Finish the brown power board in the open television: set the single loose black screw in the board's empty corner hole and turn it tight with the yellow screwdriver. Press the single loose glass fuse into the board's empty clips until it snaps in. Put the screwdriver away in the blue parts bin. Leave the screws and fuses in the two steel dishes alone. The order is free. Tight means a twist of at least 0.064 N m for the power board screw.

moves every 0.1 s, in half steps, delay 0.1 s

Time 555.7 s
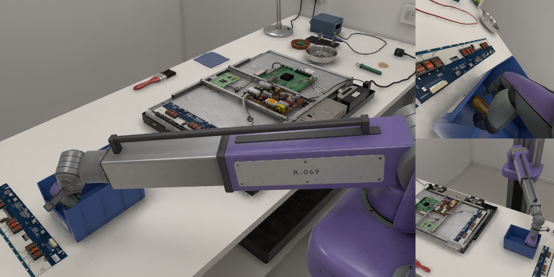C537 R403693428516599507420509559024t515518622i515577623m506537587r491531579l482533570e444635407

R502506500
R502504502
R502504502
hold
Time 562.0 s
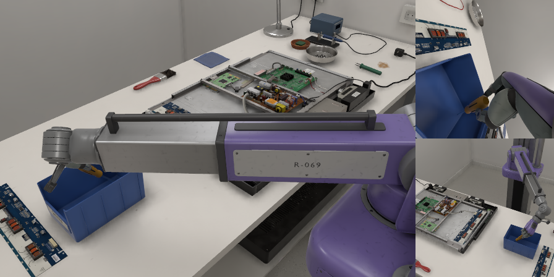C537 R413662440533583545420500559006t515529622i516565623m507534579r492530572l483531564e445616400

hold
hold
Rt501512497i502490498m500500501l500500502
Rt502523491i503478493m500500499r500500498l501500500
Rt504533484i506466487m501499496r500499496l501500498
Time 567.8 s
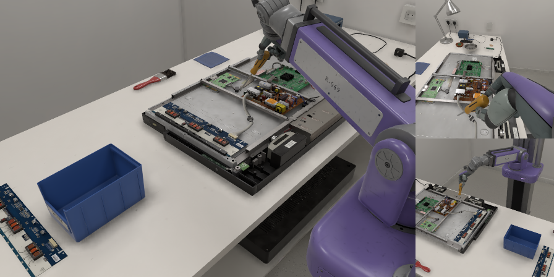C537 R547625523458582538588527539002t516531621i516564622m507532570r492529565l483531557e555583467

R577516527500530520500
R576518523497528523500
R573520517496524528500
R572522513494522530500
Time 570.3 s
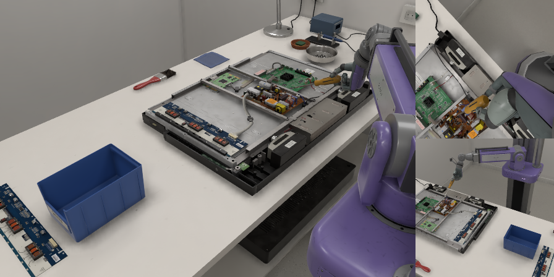C537 R603651530438548562549585482002t516531621i516564622m507532570r492529565l483531557e613603477

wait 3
R500504500
R500512502498502498500
R501520504
R501526506
R501524504500500498500
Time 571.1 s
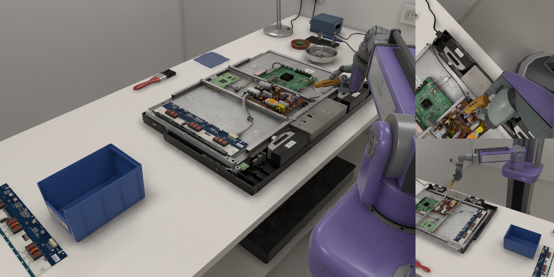C537 R603654531439550562549585481002t516531621i516564622m507532570r492529565l483531557e612606478

R500520502
R500516500
R500510498
R500504498
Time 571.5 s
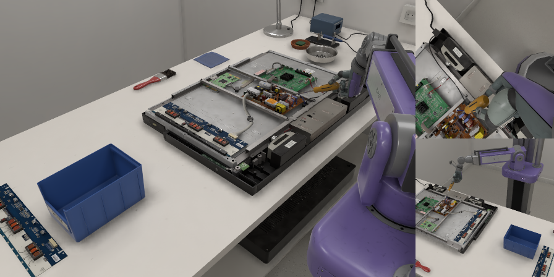C537 R603659532439550562550584481002t516531621i516564622m507532570r492529565l483531557e612609479

hold
hold
hold
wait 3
R500502500
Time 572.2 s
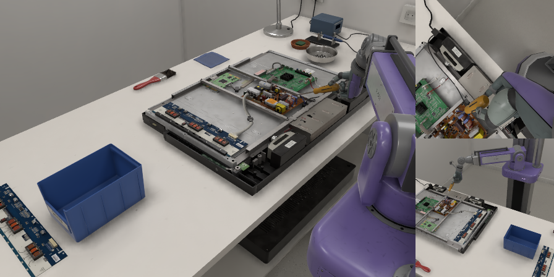C537 R603659532439550562550584481002t516531621i516564622m507532570r492529565l483531557e612609479

R500504500
R500506498
R500504498
R500504500
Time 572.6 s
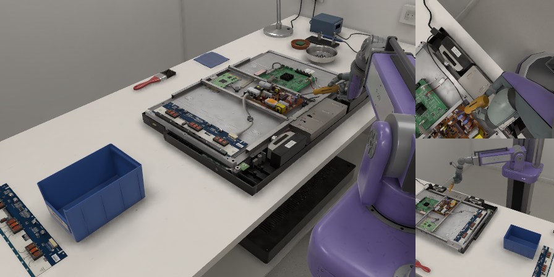C537 R603660531439550562550584481002t516531621i516564622m507532570r492529565l483531557e612610479

R498504500
hold
R500500498
hold
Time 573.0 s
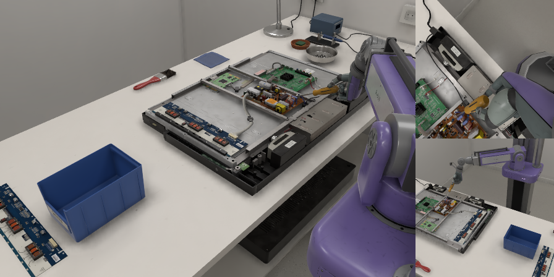C537 R603661532439550562550584481002t516531621i516564622m507532570r492529565l483531557e612611479

hold
Rt502531485i506465485
hold
hold
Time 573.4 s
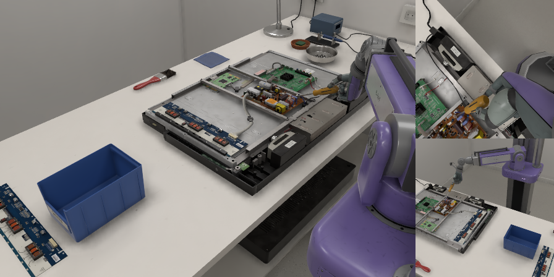C537 R603661531439550562550584481002t515532621i516564622m507532570r492529565l483531557e612611479

hold
hold
R500500500
R500502500
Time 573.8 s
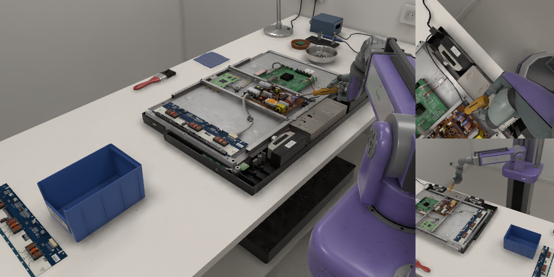C537 R603661532439550562550584481002t514532621i516564622m507532570r492529565l483531557e612611479

hold
hold
Rt506531485
hold
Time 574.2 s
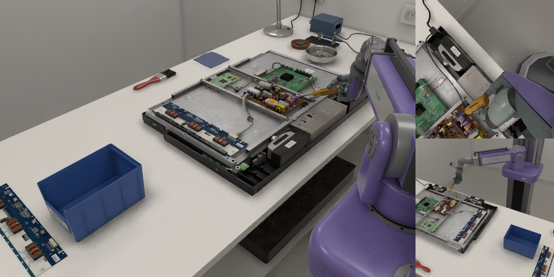C537 R603661532439550562550584481002t514532621i516564622m507532570r492529565l483531557e612611479

hold
hold
hold
hold
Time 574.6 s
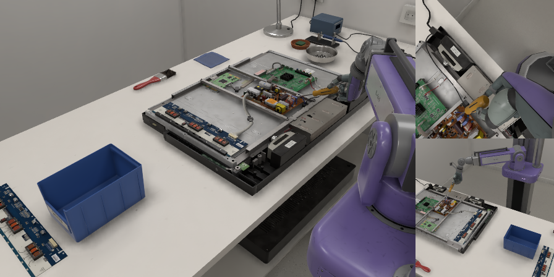C537 R603661532439550562550584481002t515532621i516564622m507532570r492529565l483531557e612611479

R500494500
R500488502
R497480503495502495500
R491476506492502490500
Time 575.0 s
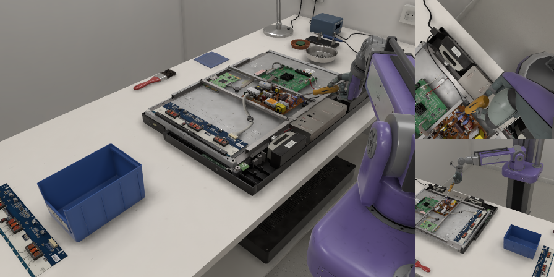C537 R603659532440552561551583479002t515532621i516564622m507532570r492529565l483531557e611609480

R489478506492502490500
R491482506494502491500
R495486503494500493500
R496490501
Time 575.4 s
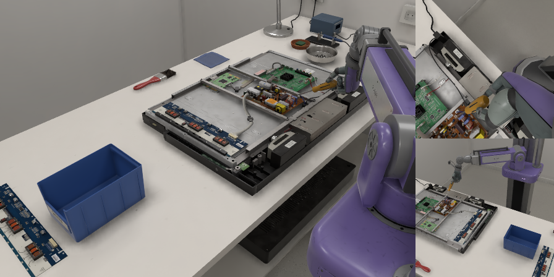C537 R601655533445560558557578474002t515532621i516564622m507532570r492529565l483531557e607605483

R498494500498500498500
hold
hold
hold
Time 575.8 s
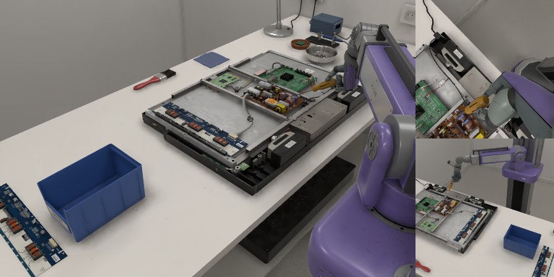C537 R601655533445560558557578473002t515532621i516564622m507532570r492529565l483531557e607604484

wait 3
R498500500
R498502500
R498504500
hold
R498502500t506531485
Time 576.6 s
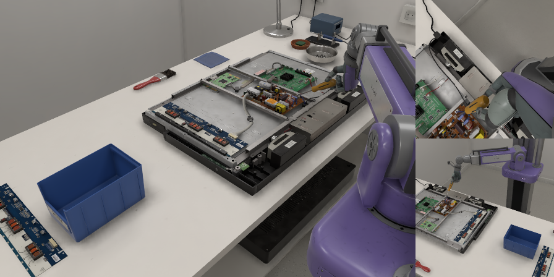C537 R601656534445560558557578473002t515532621i516564622m507532570r492529565l483531557e606605484

R498502500
hold
hold
hold
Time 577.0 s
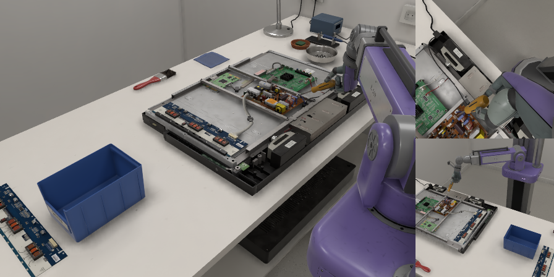C537 R600657534445560558557578473002t517531621i516564622m507532570r492529565l483531557e606605484

hold
hold
hold
hold
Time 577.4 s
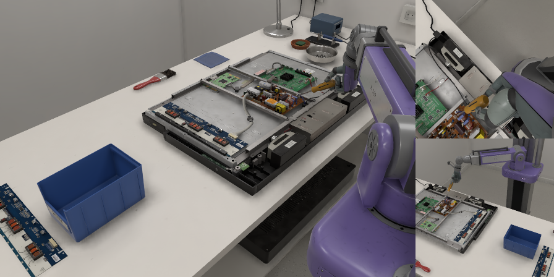C537 R600656534445560558557578473002t517531621i516564622m507532570r492529565l483531557e606605484

hold
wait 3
R500498498
R499496496
R499494496499504504500
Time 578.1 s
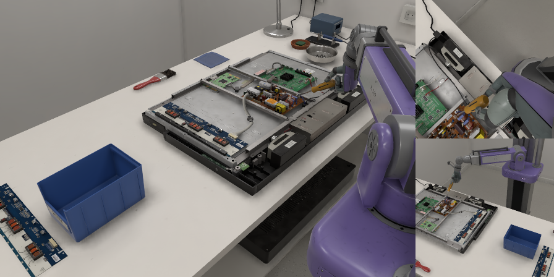C537 R600656534445560558557578473002t517531621i516564622m507532570r492529565l483531557e606605484

R500496498495506507500
R502498500493506508500
R502500500493504508500
R502500500493506508500t502531485
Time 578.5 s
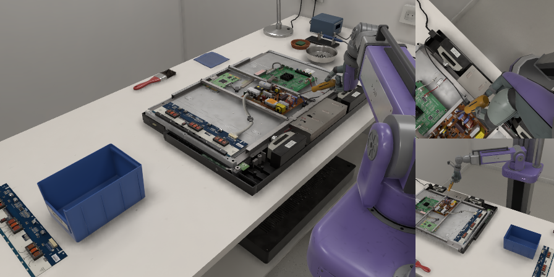C537 R600656533445560558552579469002t517531621i516564622m507532570r492529565l483531557e608604486

R502500500493506508500
R500498500493506508500
R500500500493506508500
R500500500495504507500
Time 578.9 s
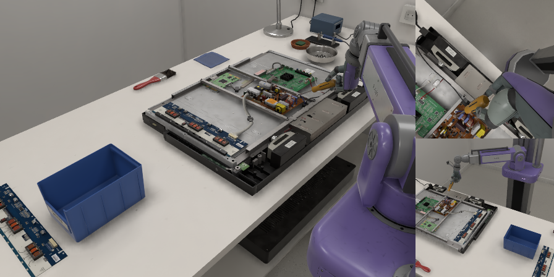C537 R601656533444559558546580462002t516531621i516564622m507532570r492529565l483531557e610604488

R500500500495504505500
R500498498497504505500
hold
hold
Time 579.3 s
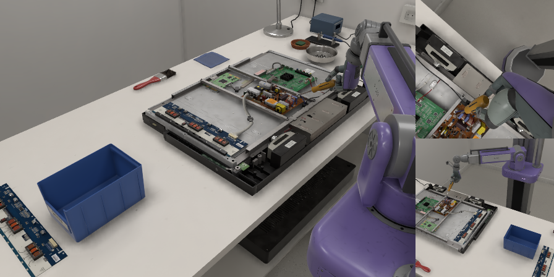C537 R601656533443559558542581459002t516531621i516564622m507532570r492529565l483531557e611604488

R502500500
hold
hold
hold
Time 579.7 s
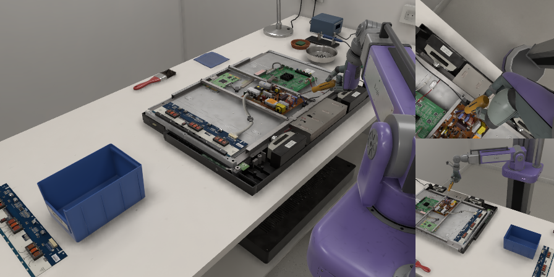C537 R601656533443559558542581459002t516531621i516564622m507532570r492529565l483531557e611604489

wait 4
R498500500
hold
R498502498
R500502498
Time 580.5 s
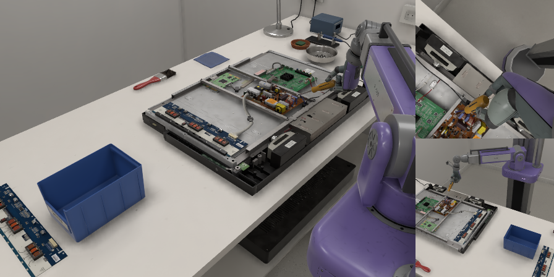C537 R601657534443559558542581459002t516531621i516564622m507532570r492529565l483531557e611604489

hold
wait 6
R500500500
hold
R498502498
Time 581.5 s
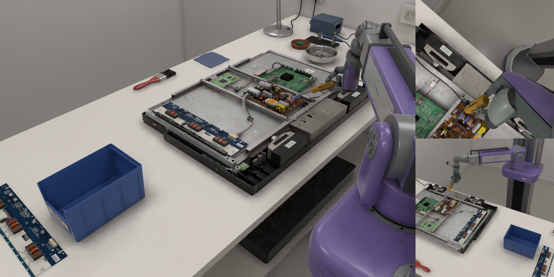C537 R601657534443559558542581459002t516531621i516564622m507532570r492529565l483531557e611605489

hold
hold
R500498500498500500500
hold
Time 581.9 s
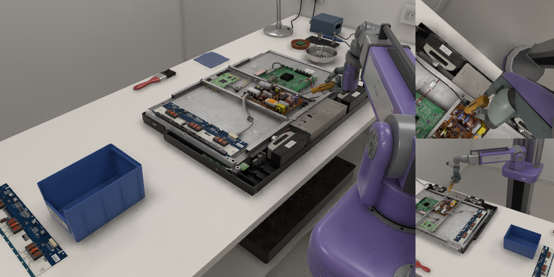C537 R600658534443559557542581459002t516531621i516564622m507532570r492529565l483531557e610605489

R500498500500500500500
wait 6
R500498500
R498500502
hold
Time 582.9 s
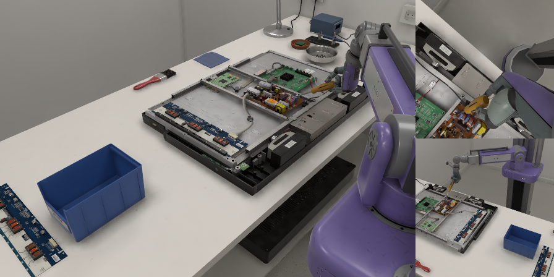C537 R600658534443559557542581458002t516531621i516564622m507532570r492529565l483531557e610605489

hold
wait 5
R498498500
hold
R498498500
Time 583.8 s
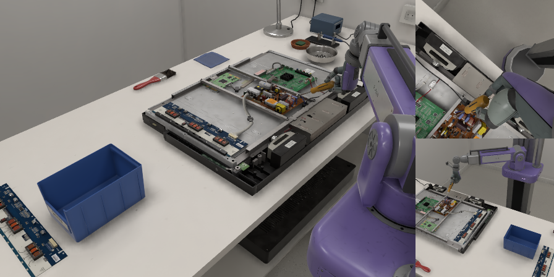C537 R600658534443559557542581458002t516531621i516564622m507532570r492529565l483531557e610605490

R498498500
R498498500
R498498500
hold
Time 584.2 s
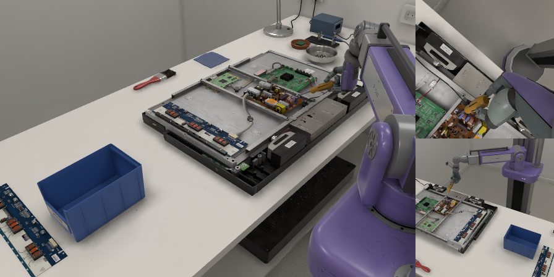C537 R600657534443559557542581458002t516531621i516564622m507532570r492529565l483531557e610605490

hold
hold
hold
hold
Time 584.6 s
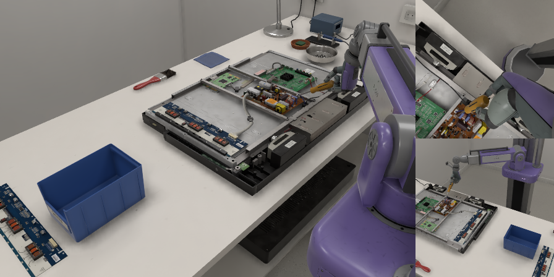C537 R600657534443559557542581458002t516531621i516564622m507532570r492529565l483531557e610605490

hold
R502498498
hold
R503498497
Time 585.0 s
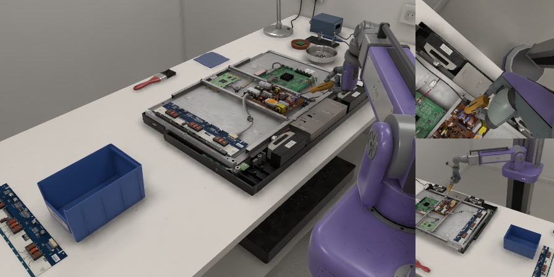C537 R600657534443559557542581458002t516531621i516564622m507532570r492529565l483531557e610605490

R503498497
R503498495
hold
hold
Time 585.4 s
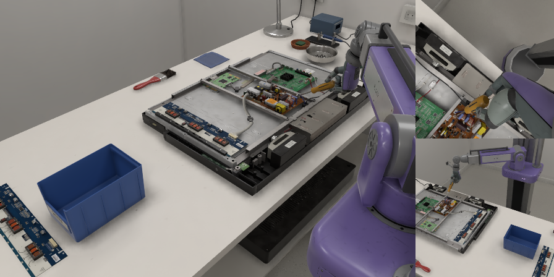C537 R601657534443559557542581458002t516531621i516564622m507532570r492529565l483531557e611605489

hold
hold
hold
hold
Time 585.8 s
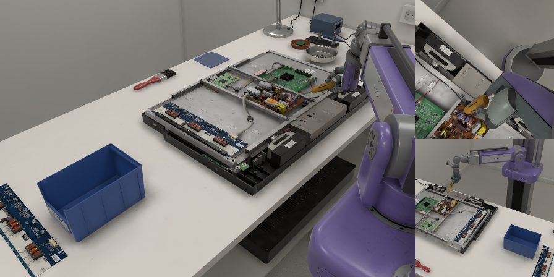C537 R601657534443559557542581458002t516531621i516564622m507532570r492529565l483531557e611605489

R498498500
hold
R497498503
hold
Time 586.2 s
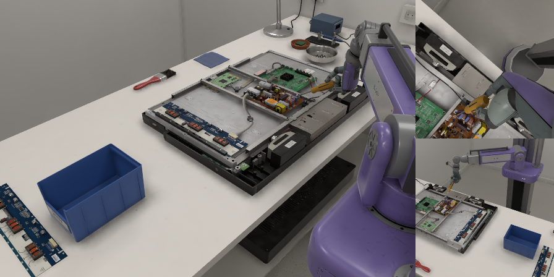C537 R600657534443559557542581458002t516531621i516564622m507532570r492529565l483531557e610605490

R497500503
hold
R498498500
hold
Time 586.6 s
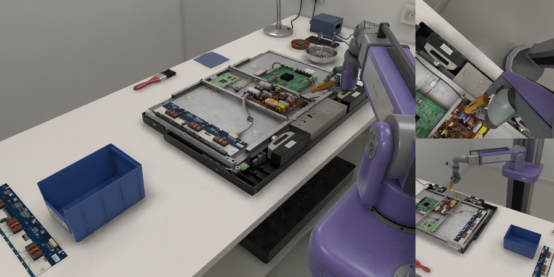C537 R600657535443559557542581458002t516531621i516564622m507532570r492529565l483531557e610605490

hold
hold
hold
hold
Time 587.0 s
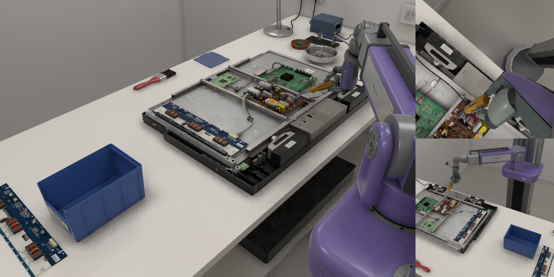C537 R600657535443559557542581458002t516531621i516564622m507532570r492529565l483531557e610605490

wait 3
R502498498
hold
R502498498
hold
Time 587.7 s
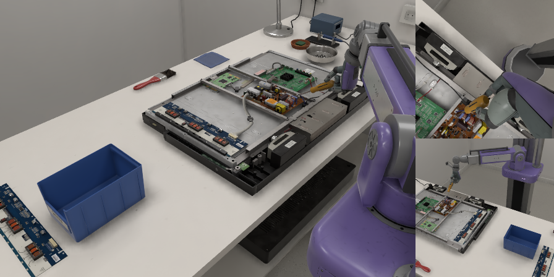C537 R600657534443559557542581458002t516531621i516564622m507532570r492529565l483531557e610605490

R502500498
R501500496
hold
R502498498
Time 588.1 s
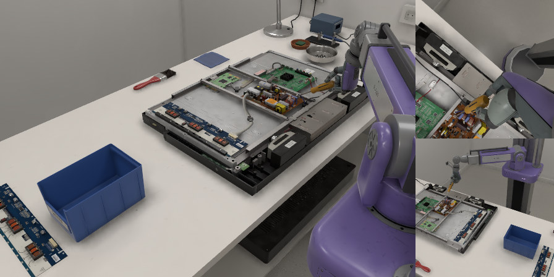C537 R600657534443559557542581458002t516531621i516564622m507532570r492529565l483531557e610605489

hold
R502498498
hold
hold
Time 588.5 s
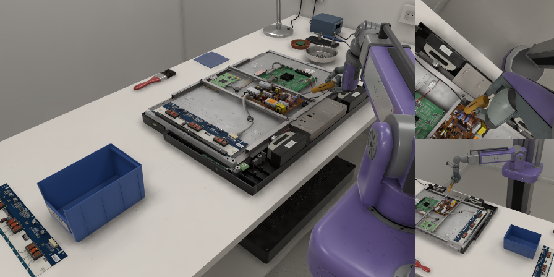C537 R601657534443559557542581458002t516531621i516564622m507532570r492529565l483531557e611605489

hold
hold
hold
hold
R498498500
